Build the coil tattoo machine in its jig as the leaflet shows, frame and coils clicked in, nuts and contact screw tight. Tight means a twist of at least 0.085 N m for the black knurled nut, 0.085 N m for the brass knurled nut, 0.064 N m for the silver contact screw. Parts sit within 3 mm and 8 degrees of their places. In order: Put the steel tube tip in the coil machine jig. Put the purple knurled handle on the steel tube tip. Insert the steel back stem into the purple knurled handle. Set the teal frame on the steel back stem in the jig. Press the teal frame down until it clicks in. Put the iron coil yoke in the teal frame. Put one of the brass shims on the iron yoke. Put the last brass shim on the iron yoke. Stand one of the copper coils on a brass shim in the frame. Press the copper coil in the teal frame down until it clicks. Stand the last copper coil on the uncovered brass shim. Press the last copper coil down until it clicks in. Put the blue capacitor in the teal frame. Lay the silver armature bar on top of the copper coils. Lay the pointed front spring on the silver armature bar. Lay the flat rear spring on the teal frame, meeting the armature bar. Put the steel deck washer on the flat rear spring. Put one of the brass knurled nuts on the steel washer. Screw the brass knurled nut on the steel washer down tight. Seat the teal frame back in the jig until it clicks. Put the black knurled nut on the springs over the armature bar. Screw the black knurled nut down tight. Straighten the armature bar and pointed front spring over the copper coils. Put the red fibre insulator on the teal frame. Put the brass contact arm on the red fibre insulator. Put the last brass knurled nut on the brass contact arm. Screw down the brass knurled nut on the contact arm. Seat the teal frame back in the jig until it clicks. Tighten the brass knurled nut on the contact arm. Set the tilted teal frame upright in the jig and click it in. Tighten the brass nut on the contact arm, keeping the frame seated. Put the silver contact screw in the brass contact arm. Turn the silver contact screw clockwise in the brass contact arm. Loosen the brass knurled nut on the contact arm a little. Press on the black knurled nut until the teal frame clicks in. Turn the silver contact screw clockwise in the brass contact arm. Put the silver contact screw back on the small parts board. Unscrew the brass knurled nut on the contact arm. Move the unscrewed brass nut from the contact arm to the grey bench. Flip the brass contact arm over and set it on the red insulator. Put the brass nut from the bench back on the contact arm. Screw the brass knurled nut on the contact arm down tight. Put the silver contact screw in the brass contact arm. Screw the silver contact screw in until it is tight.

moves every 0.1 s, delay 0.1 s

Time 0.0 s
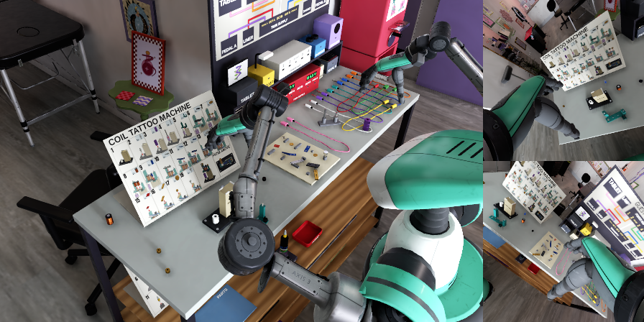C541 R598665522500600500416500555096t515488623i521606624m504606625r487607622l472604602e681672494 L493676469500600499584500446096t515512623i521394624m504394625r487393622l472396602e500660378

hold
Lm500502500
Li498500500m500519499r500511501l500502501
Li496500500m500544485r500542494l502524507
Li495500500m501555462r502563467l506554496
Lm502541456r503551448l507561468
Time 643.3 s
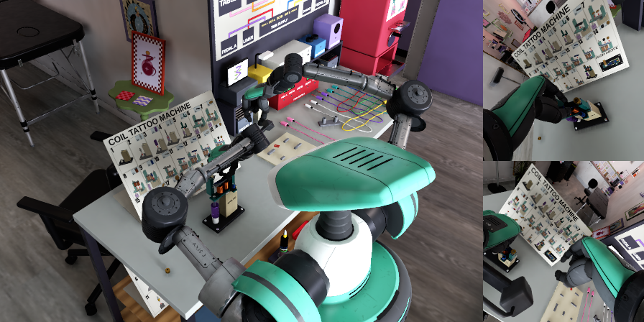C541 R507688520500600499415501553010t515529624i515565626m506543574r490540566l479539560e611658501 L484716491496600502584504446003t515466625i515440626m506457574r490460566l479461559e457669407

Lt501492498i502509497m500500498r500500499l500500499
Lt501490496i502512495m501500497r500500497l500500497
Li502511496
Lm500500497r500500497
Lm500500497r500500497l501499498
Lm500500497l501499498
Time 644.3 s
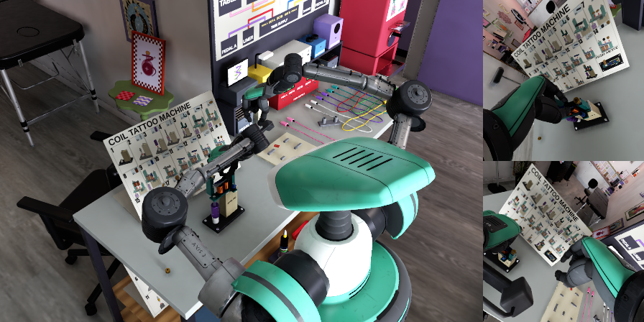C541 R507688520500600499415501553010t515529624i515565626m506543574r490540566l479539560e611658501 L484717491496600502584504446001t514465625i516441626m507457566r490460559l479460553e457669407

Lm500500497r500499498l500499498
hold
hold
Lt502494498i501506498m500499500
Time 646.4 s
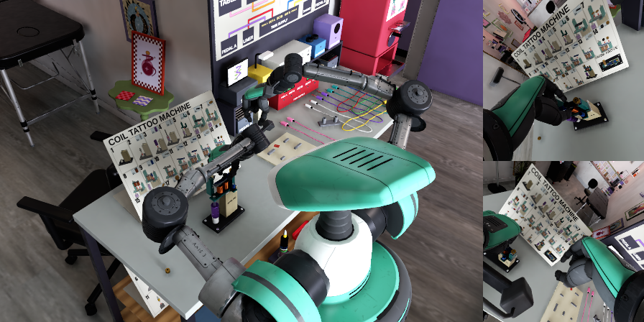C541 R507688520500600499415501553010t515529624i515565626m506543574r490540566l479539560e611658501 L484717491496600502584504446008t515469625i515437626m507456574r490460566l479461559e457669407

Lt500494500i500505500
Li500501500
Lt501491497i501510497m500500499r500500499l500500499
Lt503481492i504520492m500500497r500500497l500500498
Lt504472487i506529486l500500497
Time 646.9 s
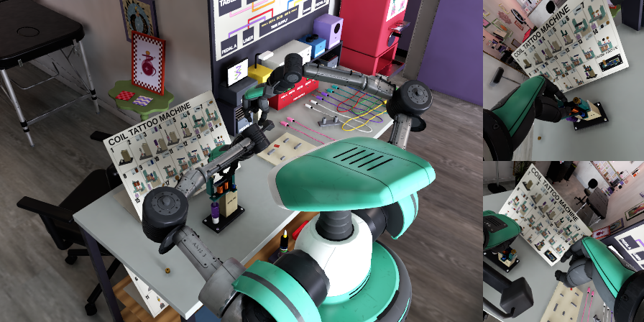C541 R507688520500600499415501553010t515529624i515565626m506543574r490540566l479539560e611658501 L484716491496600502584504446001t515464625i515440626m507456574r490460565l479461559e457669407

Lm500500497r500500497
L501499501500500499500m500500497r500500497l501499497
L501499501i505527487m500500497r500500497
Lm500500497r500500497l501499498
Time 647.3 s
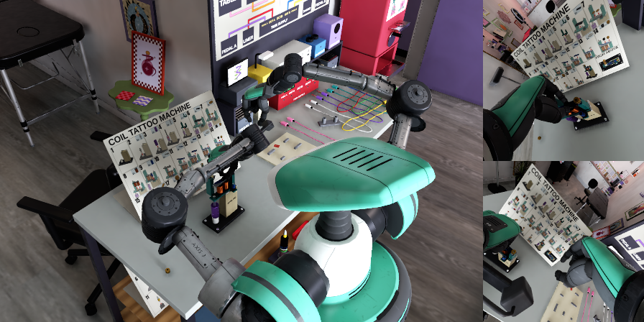C541 R507688520500600499415501553010t515529624i515565626m506543574r490540566l479539560e611658501 L484717491497600502584504446000t514463624i516442625m507456570r491460561l479460555e457669407

Lm500500497r500500497l500500498
hold
Lm500500497r499499498l500500498
hold
Lt503483494i502517493m500500499r500500499
Lt500497499i500503499m500500501r501501501l500500501
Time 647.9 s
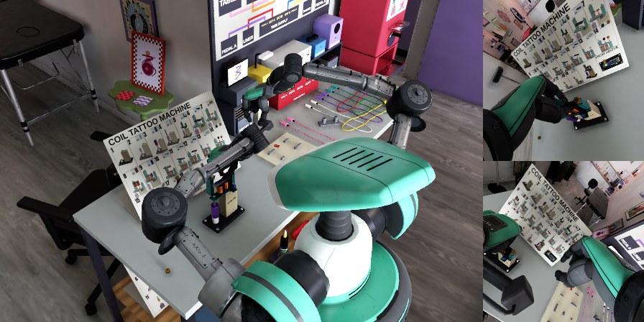C541 R507688520500600499415501553010t515529624i515565626m506543574r490540566l479539560e611658501 L484717491497600502584504446000t514463624i517442625m507456565r490460558l479460552e457669407

Lt500501500i500499500m500500502
Lt500501500i501499500r500500501
Lt501501500i501499500
Lt500502500i500498500
Lt501505500i499496500m500500502r500500502l500500502
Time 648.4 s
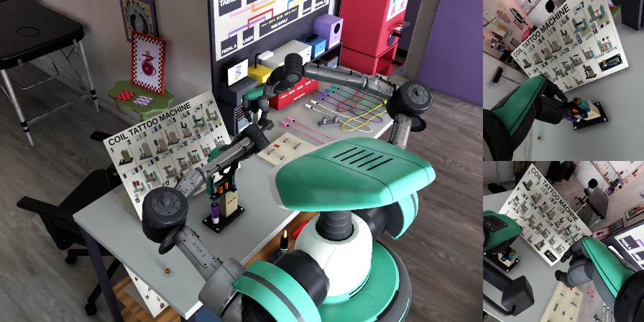C541 R507688520500600499415501553010t515529624i515565626m506543574r490540566l479539560e611658501 L484716491497600502584504446004t513466624i516438626m507456567r491460559l479460553e457669407

Lt501505500m500501505r500500503l500501504
Li499499500r500500503
Lt501501500m499500505l500501504
Lm499500502r499500502l500500502
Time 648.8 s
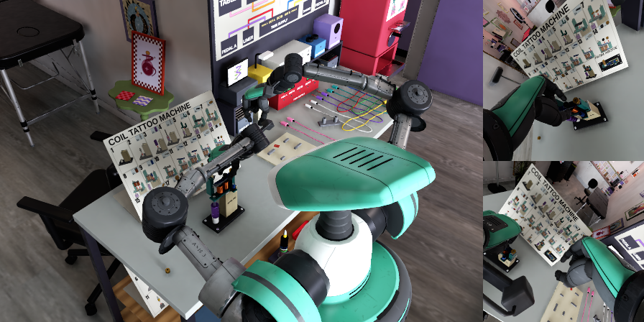C541 R507688520500600499415501553010t515529624i515565626m506543574r490540566l479539560e611658501 L484716491497600502584504446010t514471624i515435626m507457571r491460562l478461557e457669407

Lm500500502l500500502
Lr500500502
Lr500500502
hold
Lt500499500i500502500r500499502
L500500500500502500500t501497499i501505499r500499501
L500500500500505501500t500499500i500501500
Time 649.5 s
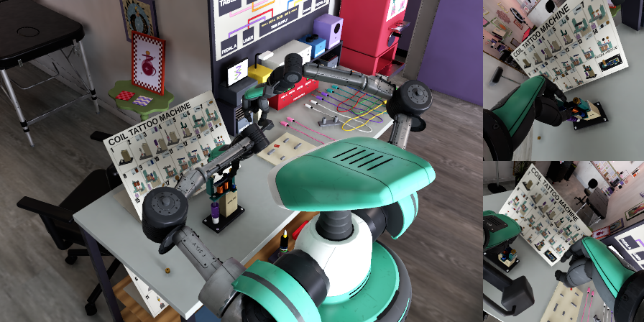C541 R507688520500600499415501553010t515529624i515565626m506543574r490540566l479539560e611658501 L484717491497600502584504446009t515470624i515436626m507457574r490460565l478461559e457669407

L500500500500508501500t500499500
L500500499500509500500
L499499500500509500500
L499499500500509500500
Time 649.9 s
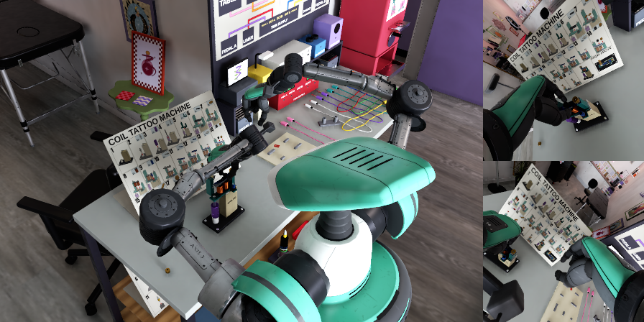C541 R507688520500600499415501553010t515529624i515565626m506543574r490540566l479539560e611658501 L484717491496600502578504438007t515469624i515438626m507457574r490460566l478461559e455670405

L500500500500509500500
L500500500500508500500
L500500500500508500500
L500500500500509500500
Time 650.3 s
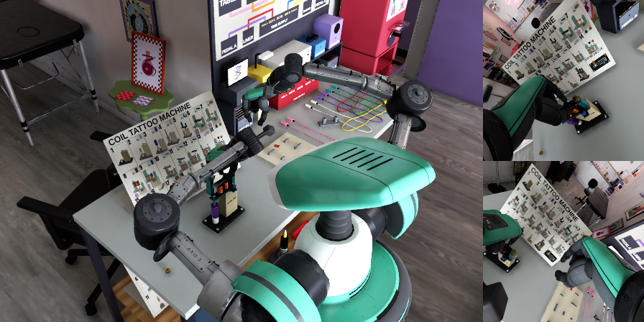C541 R507688520500600499415501553010t515529624i515565626m506543574r490540566l479539560e611658501 L484717491497600502570504429007t515469624i515437626m507457574r490460566l478461559e453670403

L500500500500508500500
L500500500500507500500
hold
L500499500500502500500
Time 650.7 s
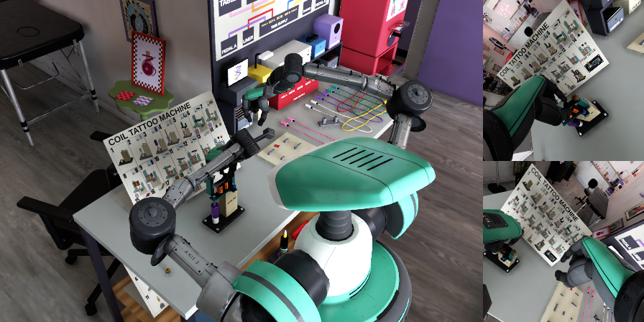C541 R507688520500600499415501553010t515529624i515565626m506543574r490540566l479539560e611658501 L484717491497600502561504421007t515469624i515437626m507457574r490460566l478461559e451671401

L500499500
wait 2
Lt500496500i500505500
Li500506500
Lt500496500i501507500
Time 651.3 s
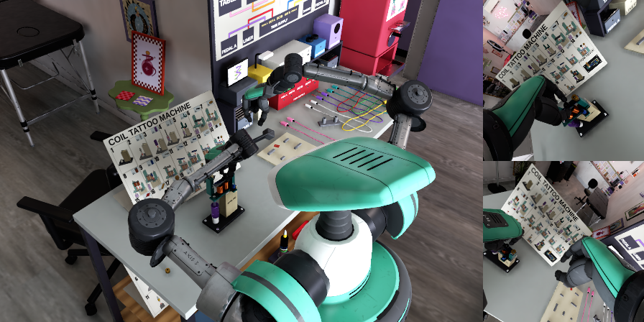C541 R507688520500600499415501553010t515529624i515565626m506543574r490540566l479539560e611658501 L484717491497600502561504421005t515468624i515438626m507457574r490460566l478461559e451671400

Li501505499
Lt502484495i503517493m500500499r500500498l501500499
Lt503472488i505528486m500500497r500500497l501499497
Lt504466483i507533481
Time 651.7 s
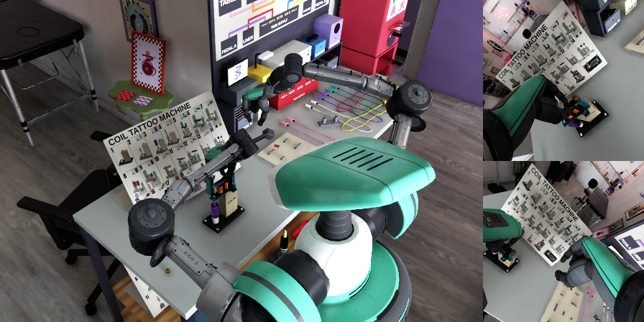C541 R507688520500600499415501553010t515529624i515565626m506543574r490540566l479539560e611658501 L484717492497600502561504421001t515466624i516443626m507457573r490460564l479461558e451671400

Lm500500497r500500497l501500497
Lt504466483i506533481m500500497r500500497l500500498
Lm500500497l500500498
Lt505467484i507533482m500500497r500500497l500500498
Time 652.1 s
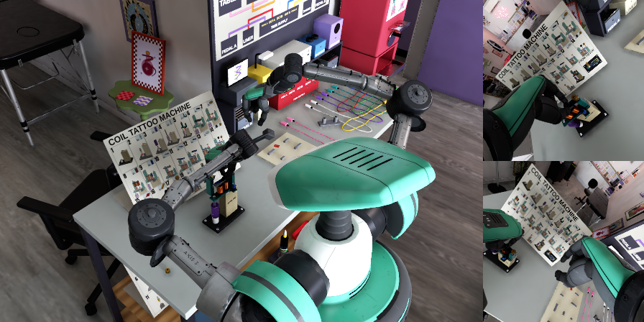C541 R507688520500600499415501553010t515529624i515565626m506543574r490540566l479539560e611658501 L484717491497600502561504421000t515465624i516443625m507457569r490460561l479460555e451671400

hold
Lm500500497r500499497l500499498
L500499499500501500500
L500499499500506500500m500500497l500499498
L500499499500513500500m500499498r499499499l500499499e493500490
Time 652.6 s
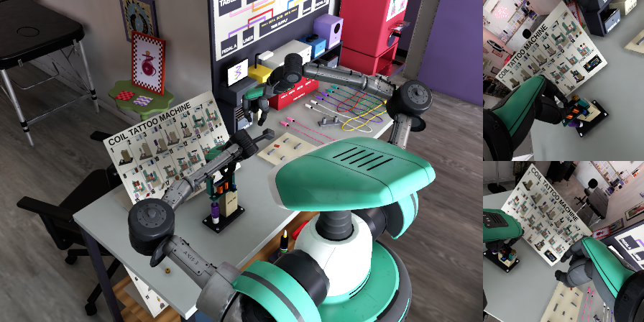C541 R507688520500600499415501553010t515529624i515565626m506543574r490540566l479539560e611658501 L484717491497600503560504420000t515465624i516443626m507457565r490459557l478459552e450672400

L500499500500512500500
L500499500500507500500
Lm500499499r500499499
hold
